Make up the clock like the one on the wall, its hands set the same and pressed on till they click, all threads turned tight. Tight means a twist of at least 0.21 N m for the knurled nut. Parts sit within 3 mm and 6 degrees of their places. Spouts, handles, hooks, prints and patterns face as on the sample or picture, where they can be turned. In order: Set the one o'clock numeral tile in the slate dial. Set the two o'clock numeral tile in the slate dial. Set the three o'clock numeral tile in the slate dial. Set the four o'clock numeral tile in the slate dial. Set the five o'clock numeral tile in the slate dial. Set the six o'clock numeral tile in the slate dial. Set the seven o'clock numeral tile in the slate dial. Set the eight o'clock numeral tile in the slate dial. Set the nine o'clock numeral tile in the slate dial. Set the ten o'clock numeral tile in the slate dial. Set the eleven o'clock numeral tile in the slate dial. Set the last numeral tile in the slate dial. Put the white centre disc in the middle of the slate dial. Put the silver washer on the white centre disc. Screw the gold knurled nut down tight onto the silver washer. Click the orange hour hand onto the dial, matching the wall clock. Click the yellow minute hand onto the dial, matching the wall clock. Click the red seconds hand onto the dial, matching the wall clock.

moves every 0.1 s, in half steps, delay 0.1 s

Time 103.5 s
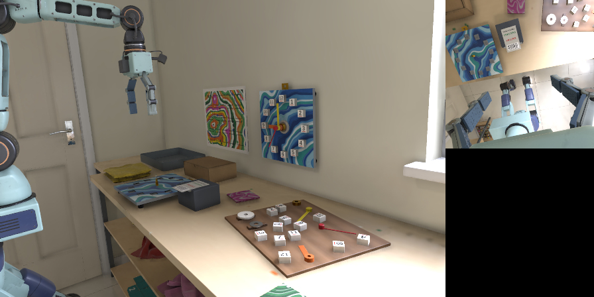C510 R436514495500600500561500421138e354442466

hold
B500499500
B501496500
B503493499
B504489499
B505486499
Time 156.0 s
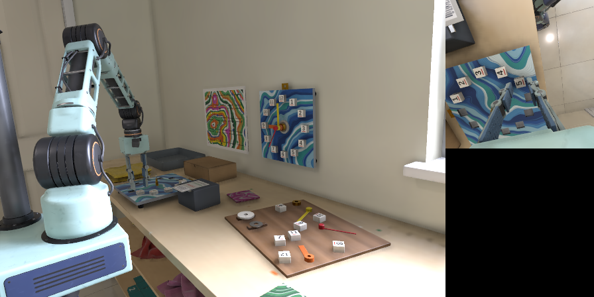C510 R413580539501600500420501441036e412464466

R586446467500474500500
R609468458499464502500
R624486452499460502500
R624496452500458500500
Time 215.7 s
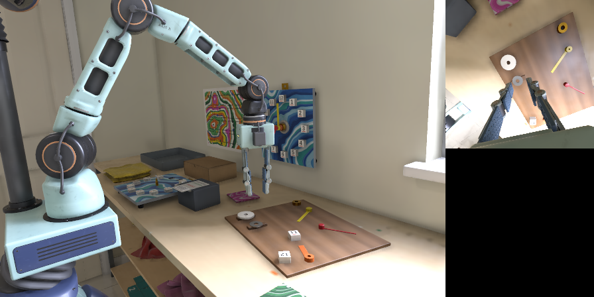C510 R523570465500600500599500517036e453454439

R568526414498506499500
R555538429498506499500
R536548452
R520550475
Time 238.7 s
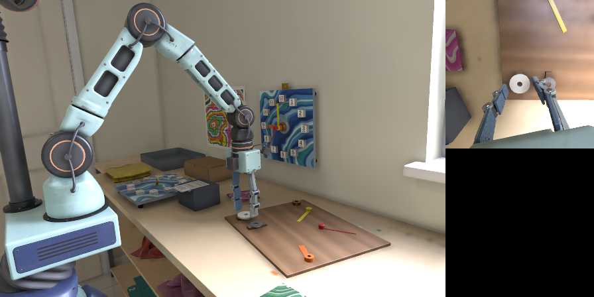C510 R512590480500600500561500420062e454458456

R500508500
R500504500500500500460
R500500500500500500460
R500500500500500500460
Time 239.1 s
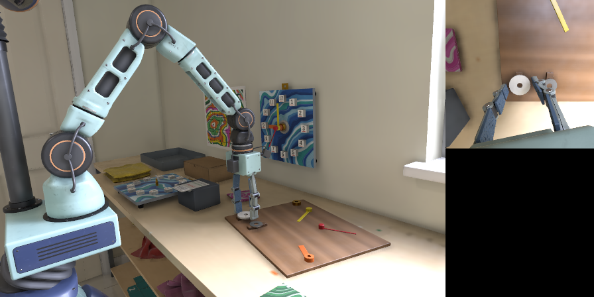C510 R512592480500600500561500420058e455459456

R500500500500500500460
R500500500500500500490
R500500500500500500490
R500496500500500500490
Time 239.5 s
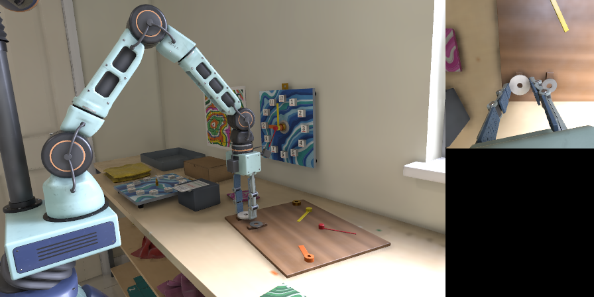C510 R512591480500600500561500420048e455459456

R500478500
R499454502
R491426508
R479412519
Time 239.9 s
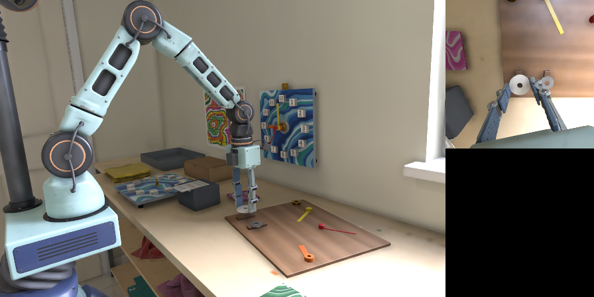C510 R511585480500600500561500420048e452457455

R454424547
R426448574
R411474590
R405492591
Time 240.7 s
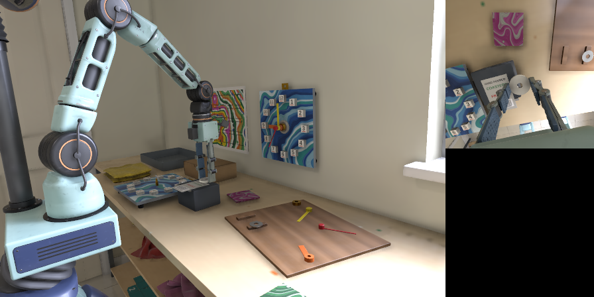C510 R478570512500600500561499420048e432448459

R404500595
R406500593
R406500593
R406500593
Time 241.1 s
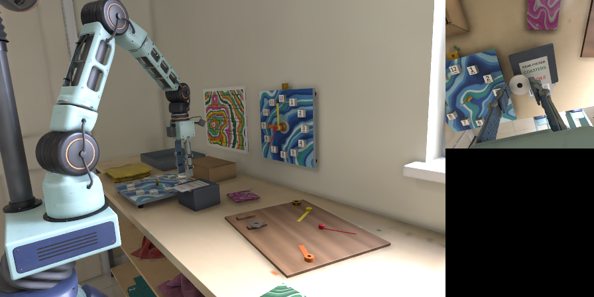C510 R457570532500600500561499420048e427450466

R406502593
R406502593
R413504584
R424506575
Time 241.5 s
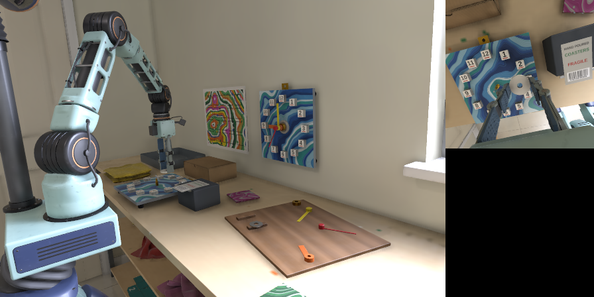C510 R439570550500600499561499420048e423454477

R441510560
R456514544
R475518524
R491518508
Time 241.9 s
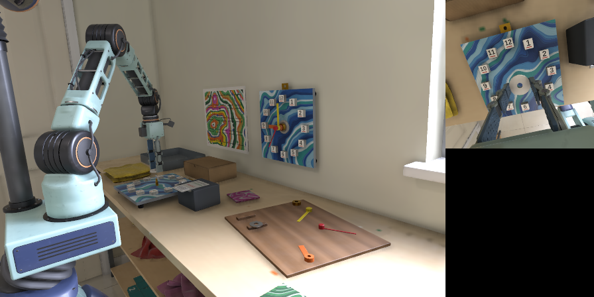C510 R424572564500600500561500420048e419460487

R499512502500500500500
hold
hold
hold
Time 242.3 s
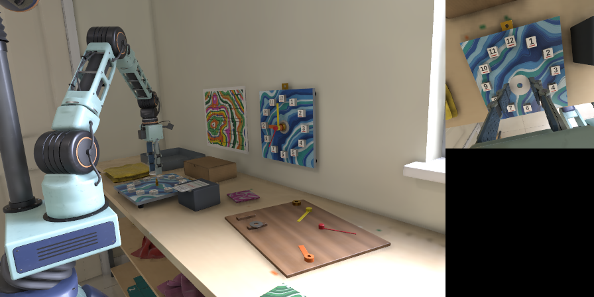C510 R424575564500600500561500420048e419461489

hold
R501512498
R501524498
R503530500
R502528501
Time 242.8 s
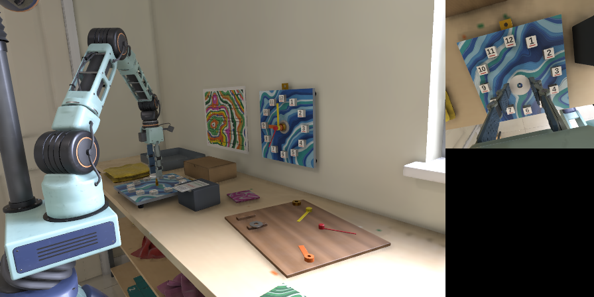C510 R424578564500600500561499420048e419462490

R500526500
R500522500
R500518500
R500516500
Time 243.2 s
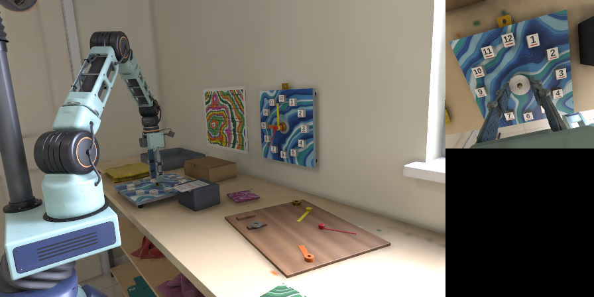C510 R424583564500600500561500420048e419464492

R501516498
R501514498
R500510500
R500508500
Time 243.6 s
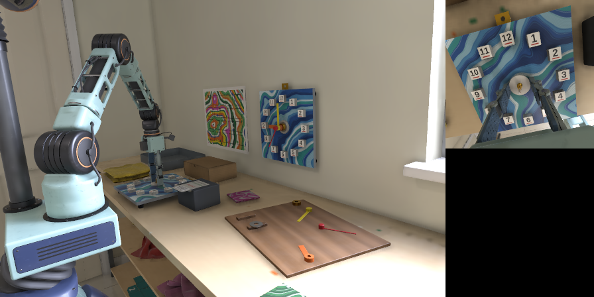C510 R424586564500600500561500420048e420465493

R500506500
R500504500
hold
hold
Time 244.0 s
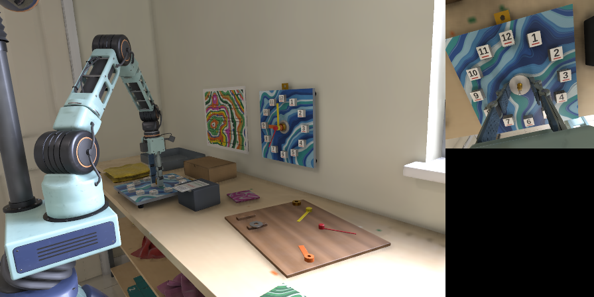C510 R424588564500600500561500420048e420466494

hold
R500500500500500500515
hold
hold
hold
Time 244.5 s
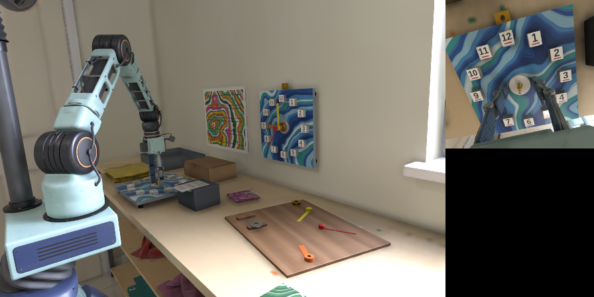C510 R424588564500600500561500420064e420466494

R500488500
R500468500
R504446495500500500485
R513428487
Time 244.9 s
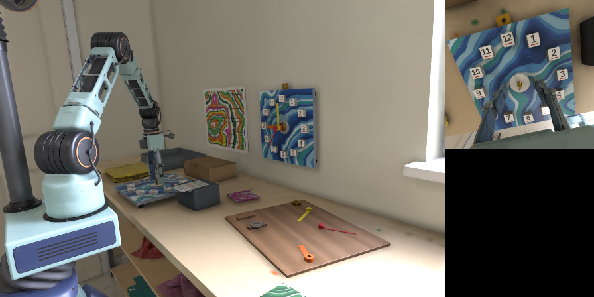C510 R424583564500600500561500420063e419464493

R532430464
R559452434
R579474412
R587490406
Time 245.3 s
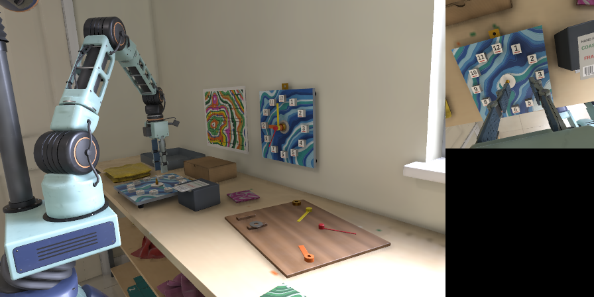C510 R434570554500600500561500420048e421456482

R584498406
R586500405
R588498404
R586500407
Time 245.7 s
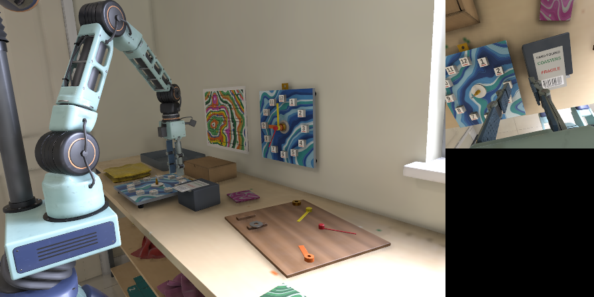C510 R453570533500600500561500420048e425450468

R584500406
R586500405
R586500407
R584500406
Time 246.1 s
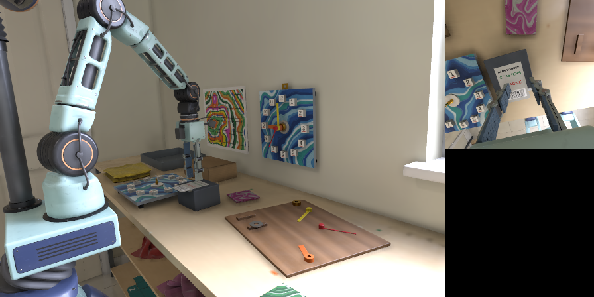C510 R470570515500600500561500420048e428447459

R584500406
R586500405
R588500404
R587500406
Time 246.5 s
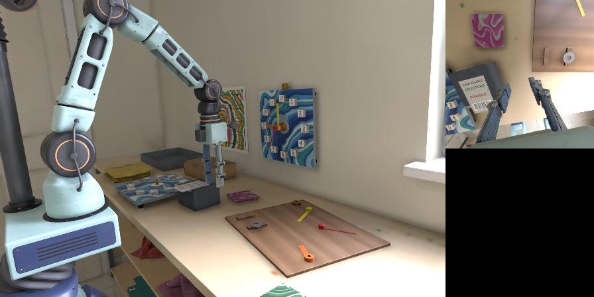C510 R491570492500600500561500420048e433447453

R586506405
R583514408500500500500
R574524419
R561540431
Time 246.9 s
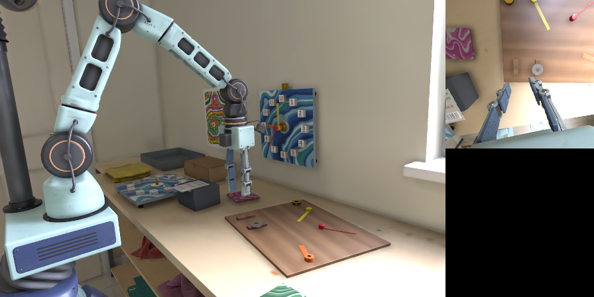C510 R509572472499600501561501420048e442450449

R544550453
R526550472
R511544486
R504530495
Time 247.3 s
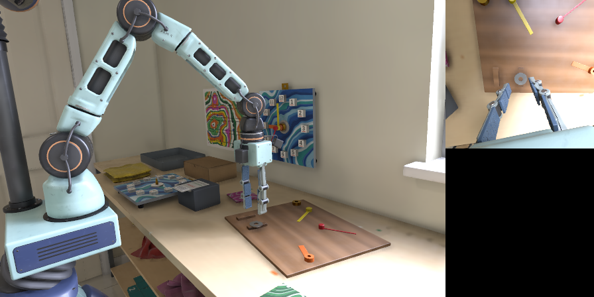C510 R518582463499600500561501421048e453455448

R500516500
R499506502
hold
hold
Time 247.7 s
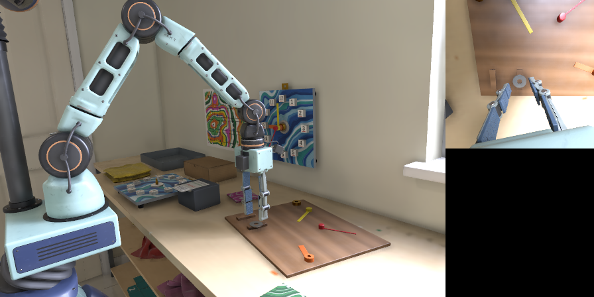C510 R518585463500600500561500420048e455457448

hold
R500508500
R500518500
R500524500
R500524500
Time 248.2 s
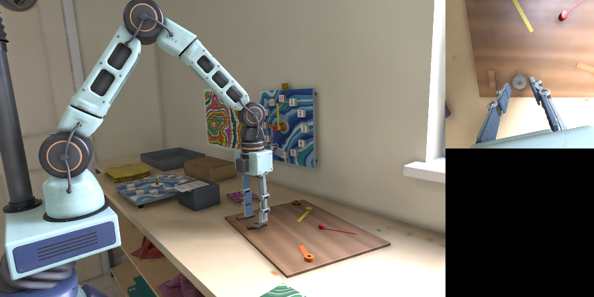C510 R518587463500600500561500420048e456457449

R500520500
R500514500
hold
R500502500500500500460
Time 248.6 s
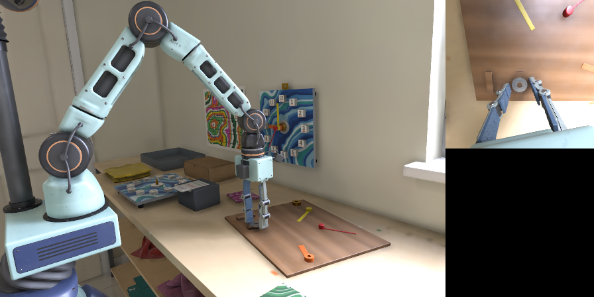C510 R518592463500600500561500420048e458459449

R500500500500500500460
R500500500500500500460
R500500500500500500460
R500500500500500500465
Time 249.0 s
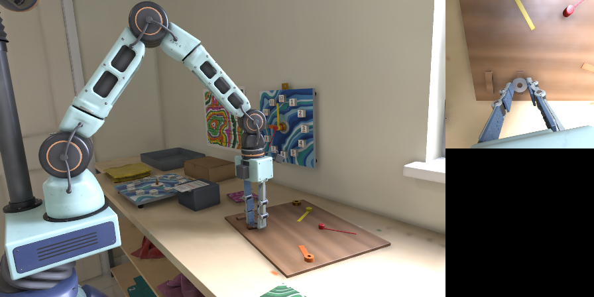C510 R518592463500600500561500420034e458459449

hold
hold
hold
R500496500
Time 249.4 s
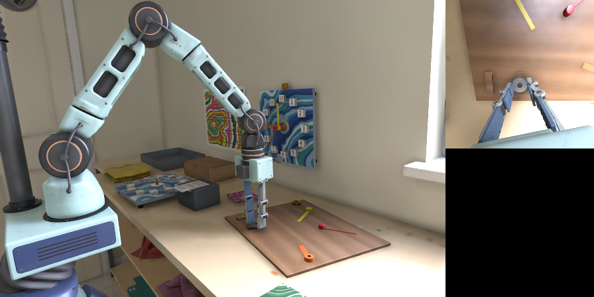C510 R518592463500600500561500420034e458459449

R500476500
R497454503
R490430512
R477416528
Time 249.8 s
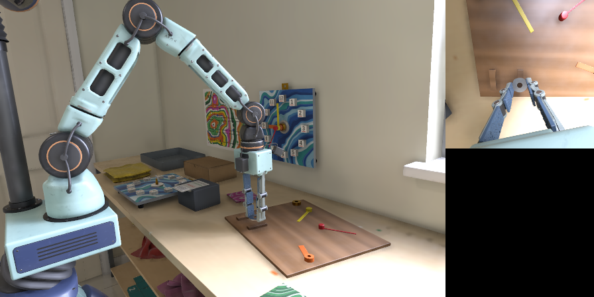C510 R518587463500600500561500420034e455457449

R450424555500500500500
R427446580
R414470593
R412488598
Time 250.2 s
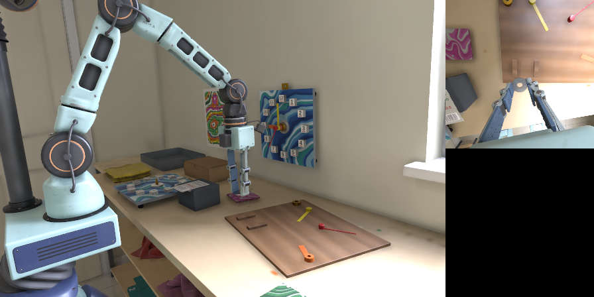C510 R505570476501600500561500420034e441449449

R411498600
R411500600
R410500597
R411500600
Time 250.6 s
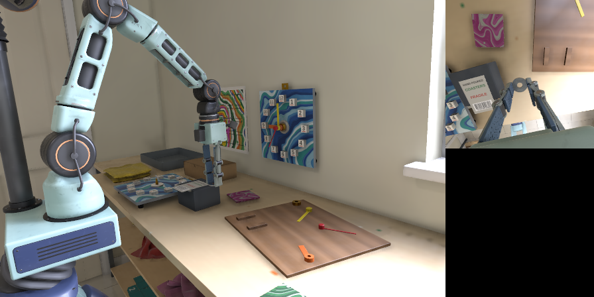C510 R486570498501600500561499420034e432447453

R409502602
R411502600
R411500600
R410500597
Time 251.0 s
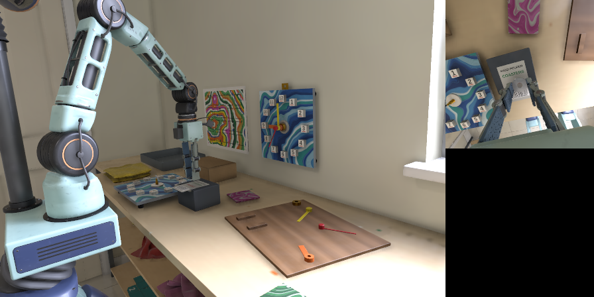C510 R465570520501600500561499420034e427447460

R410500597
R412500598
R412500598
R412502596
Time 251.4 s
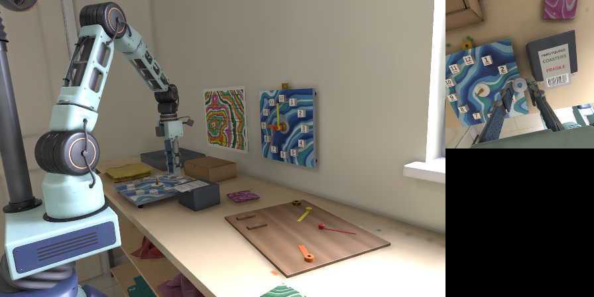C510 R448570538500600500561499420034e424451470

R418504591
R428508578
R445512561
R459514547
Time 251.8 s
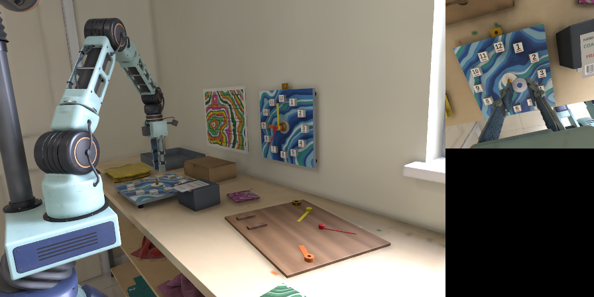C510 R428571559500600499561499420034e420457483

R476518527
R492518509
R500512500
hold
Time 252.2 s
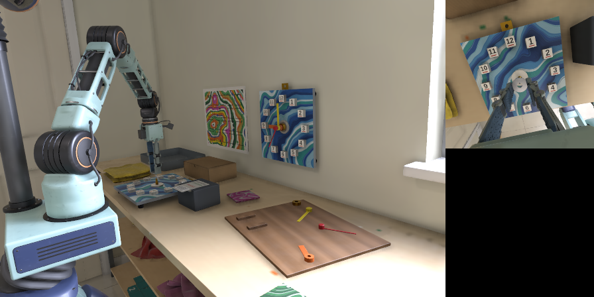C510 R424575564500600500561500420034e419461488

hold
R500498500
R500500500
R500508500
R499518502
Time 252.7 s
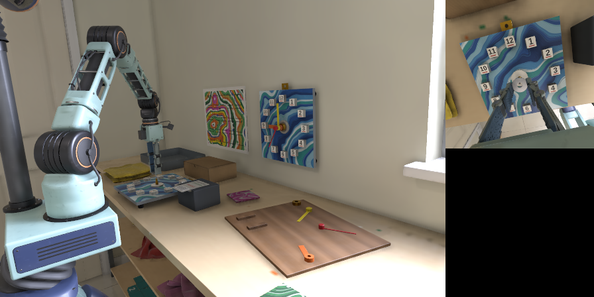C510 R424575564500600500561500420034e419461488

R499526502
R500528500
R501526498
R500522500
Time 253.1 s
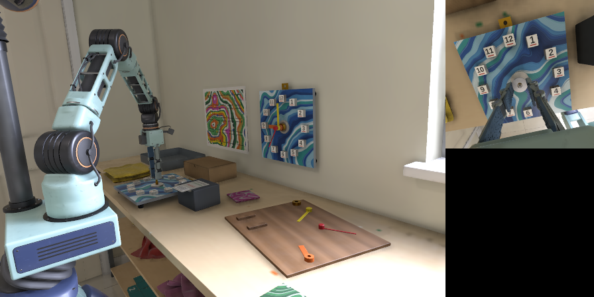C510 R424580564500600500561500420034e419463490

R500518500
R500514500
R500512500
R500512500
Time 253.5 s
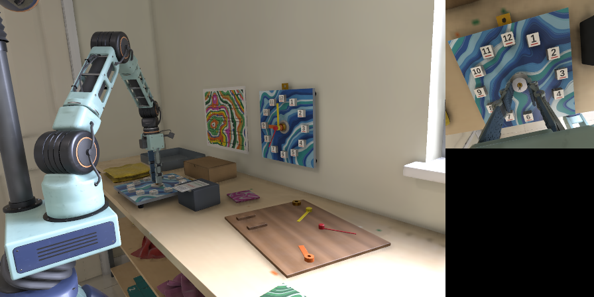C510 R424584564500600500561500420034e420464492

R500510500
R500506500
R500504500
hold
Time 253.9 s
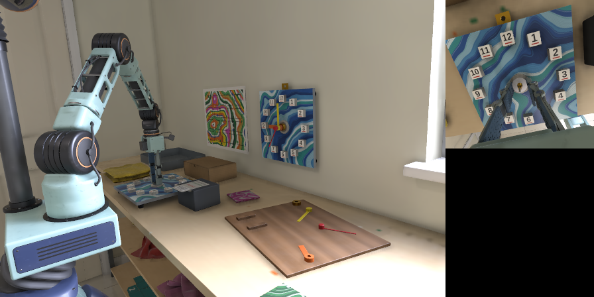C510 R424586564500600500561500420034e420465493

hold
hold
R500500500500500500515
hold
hold
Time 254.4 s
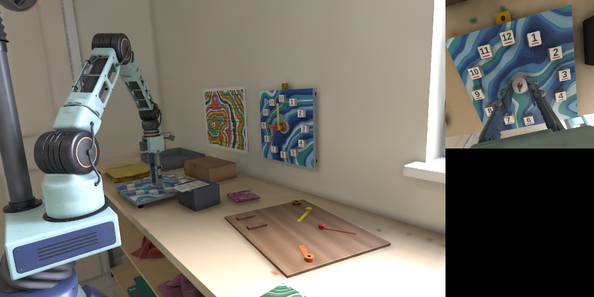C510 R424586564500600500561500420038e420465493

hold
hold
hold
R500488500
R500466500
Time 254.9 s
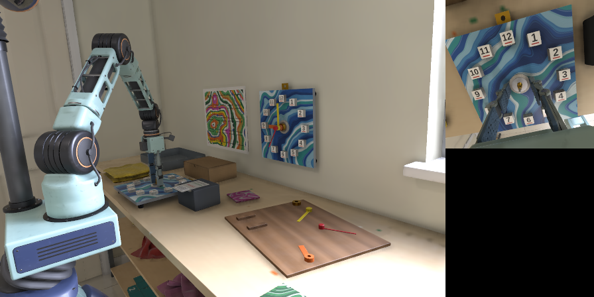C510 R424586564500600500561500420049e420465493

R508444494501496498491
R525430482500490500500
R552436462500480500500
R584460442500468500500
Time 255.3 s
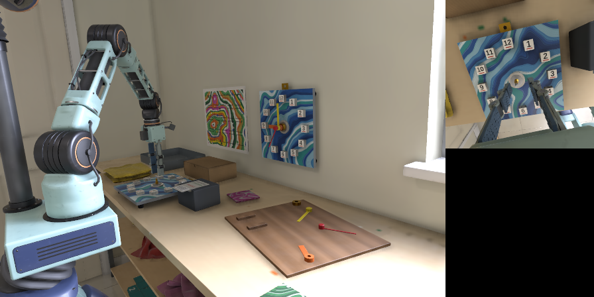C510 R428573561500600501565500424039e420460487

R603482427499460502500
R613494425497454500500
R613500427498454499500
R612500432500454500500
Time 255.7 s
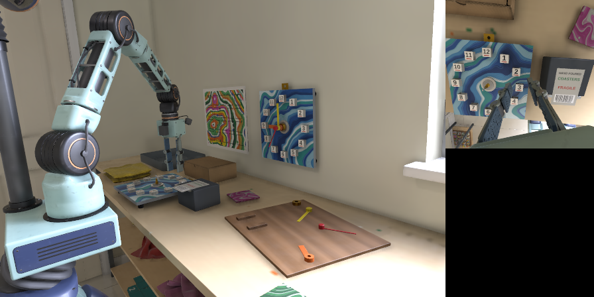C510 R451570546500600501585500447040e428454475

R617500433498452499500
R618500434498452499500
R617500438498452499500
R619500440498452499500
